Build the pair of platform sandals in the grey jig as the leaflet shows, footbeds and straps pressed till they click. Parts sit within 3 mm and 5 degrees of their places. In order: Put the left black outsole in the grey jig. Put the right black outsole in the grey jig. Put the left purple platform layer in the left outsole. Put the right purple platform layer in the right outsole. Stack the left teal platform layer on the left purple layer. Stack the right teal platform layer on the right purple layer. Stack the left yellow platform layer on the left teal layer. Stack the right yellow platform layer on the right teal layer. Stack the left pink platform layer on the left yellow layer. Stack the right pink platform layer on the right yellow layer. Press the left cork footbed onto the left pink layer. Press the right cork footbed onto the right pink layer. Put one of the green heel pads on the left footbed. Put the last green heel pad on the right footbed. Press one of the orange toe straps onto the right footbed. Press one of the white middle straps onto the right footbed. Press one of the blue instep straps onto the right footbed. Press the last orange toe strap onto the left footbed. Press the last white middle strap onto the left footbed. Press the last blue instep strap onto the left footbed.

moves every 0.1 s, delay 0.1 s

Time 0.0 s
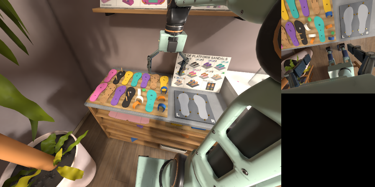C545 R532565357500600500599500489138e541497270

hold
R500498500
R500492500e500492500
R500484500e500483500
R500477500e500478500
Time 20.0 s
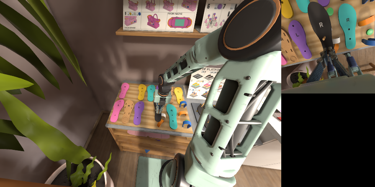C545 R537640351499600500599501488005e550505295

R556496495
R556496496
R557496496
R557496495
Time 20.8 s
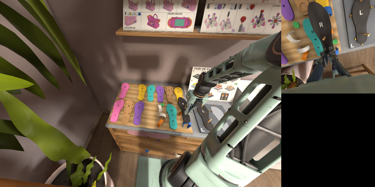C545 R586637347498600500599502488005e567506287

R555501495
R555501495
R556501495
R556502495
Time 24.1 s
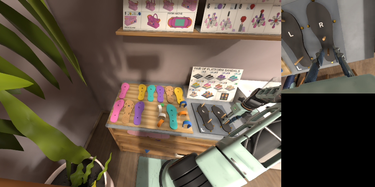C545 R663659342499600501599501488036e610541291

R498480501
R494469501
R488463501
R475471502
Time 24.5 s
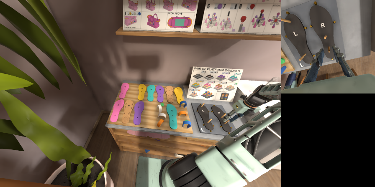C545 R662651342499600501599501488036e607536290

R462486504
R453495506
R448498506500500500537
R446499505
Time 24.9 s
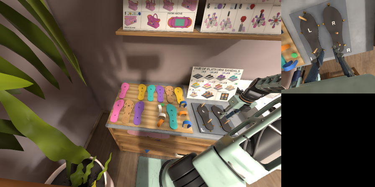C545 R647643344499600501599501488036e598525289

R446500505e478482500
R446500506
R447501506
R447501506
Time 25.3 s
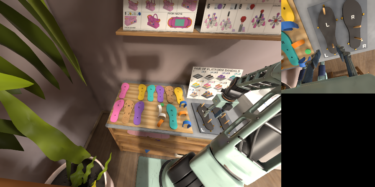C545 R623643346500600501599500488073e587516289

R446501506
R445502506
R447502505
R447502505
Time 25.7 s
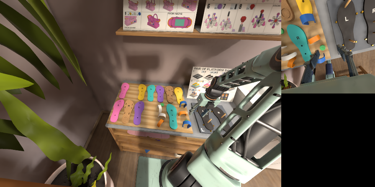C545 R600644348500600501599500488073e576511291

R446501506
R447501506
R446502506
R446502506
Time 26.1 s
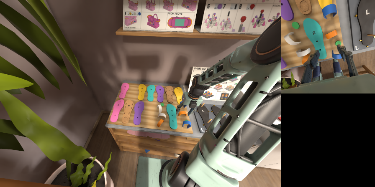C545 R577644350500600500599500488073e566508293

R446502506
R445502506e483500509
R445502506
R446502505
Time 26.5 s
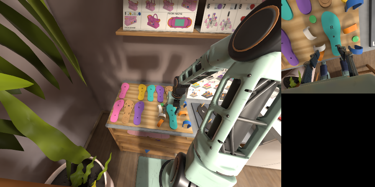C545 R553645352500600500599500488073e557507297

R446502506
R446503506
R447506505
R446509505
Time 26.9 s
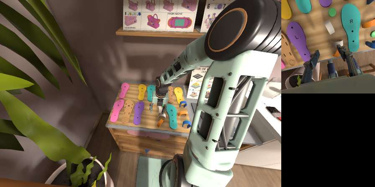C545 R530646354500600500599500488073e547508302

R447512505
R450513506
R454512505
R465509503
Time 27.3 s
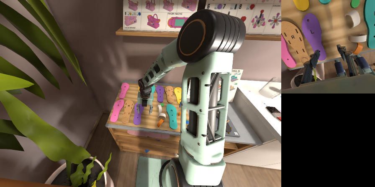C545 R507651357500600500599500488073e536513310

R476506502
R489502501
hold
hold
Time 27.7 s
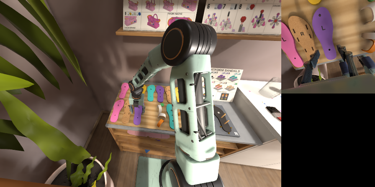C545 R496654357500600500599500488073e530516313

hold
R500508501
R501516500
R500522500
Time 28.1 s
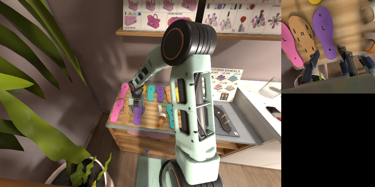C545 R496655358500600500599500488073e529517314

R500523500e497514515
R500520500
R501514500500500500500
R500507500
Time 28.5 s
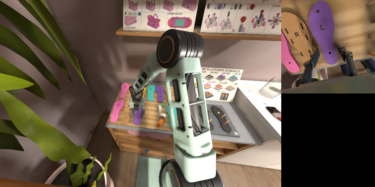C545 R496664357500600500599500488073e528522319

hold
hold
R500500500500500500460
R500500500500500500460
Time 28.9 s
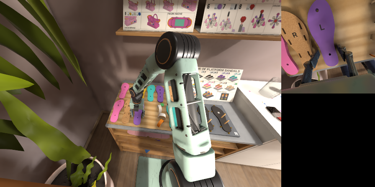C545 R496666358500600500599500488073e527523320

R500500500500500500460
R500500500500500500460
R500500500500500500460
R500500500500500500490
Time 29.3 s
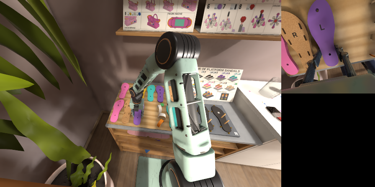C545 R496666358500600500599500488056e527523320

R500500500500500500490
R500500500500500500490
R500498500
R500490500
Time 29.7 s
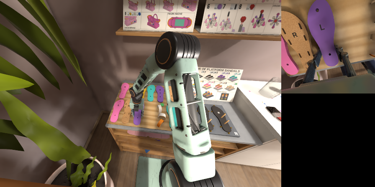C545 R496666358500600500599500488055e527523320

R503481499
R511473499
R522469498
R535473497
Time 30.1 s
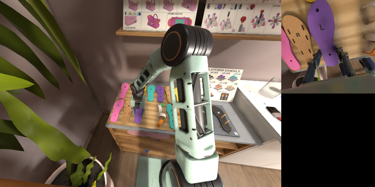C545 R499657357500600500599500488055e530518316

R546478497
R551482496
R552485496
R553489496
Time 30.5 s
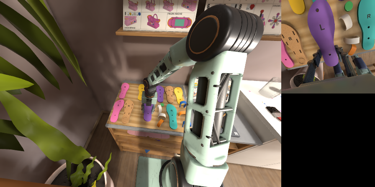C545 R518648356499600500599501489055e542511306

R554493496
R554496495
R555496496
R554496496
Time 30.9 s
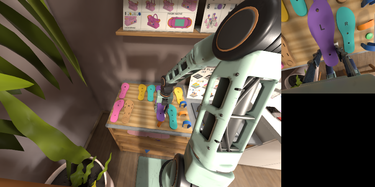C545 R542645354499600500599501488055e552507300

R554496496
R554496496e523501490
R554496496
R554497495
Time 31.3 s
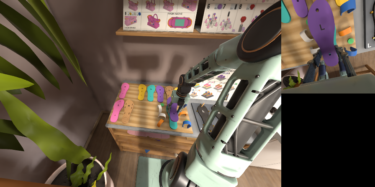C545 R565643353499600500599501488055e561507295

R555498495
R554499496
R554500496
R554501496
